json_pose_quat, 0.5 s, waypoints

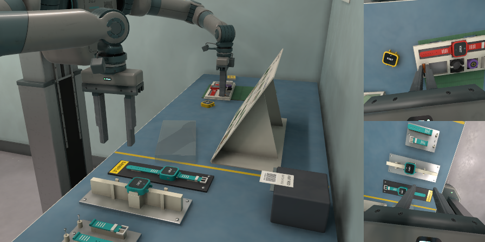R 392 -410 136, -1 0 -100, -100 -8 1, 57. L 481 365 27, -1 0 -100, -8 100 0, 9. Base. Camera 769 -1043 472, -30 88 -38, 95 32 -1
{"right": {"position": [0.392, -0.410, 0.136], "rotation": [0.001, 0.735, -0.678, -0.003], "gripper": 0.057}, "left": {"position": [0.481, 0.365, 0.027], "rotation": [0.003, 0.042, -0.999, -0.001], "gripper": 0.009}, "base": [0.000, 0.000, 0.000]}

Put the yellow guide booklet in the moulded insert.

{"left": {"position": [0.482, 0.365, 0.036], "rotation": [-0.001, 0.042, -0.999, -0.001], "gripper": 0.024}}
